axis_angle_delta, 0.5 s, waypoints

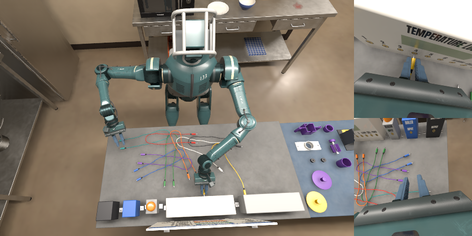R 410 -412 177, 61 19 -77, 29 -96 0, 23. L 664 60 51, 63 2 -78, 5 -100 2, 12. Base. Camera 748 -70 1159, -45 -2 -89, 1 100 -2

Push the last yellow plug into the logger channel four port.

right position: 0.2 0.0 -0.1; rotation: 0.15 0.99 0.04 0.2
left position: 0.8 0.2 0.1; rotation: -0.08 -0.99 -0.07 2.4; gripper: 0.0
base: 0.1 0.0 0.0
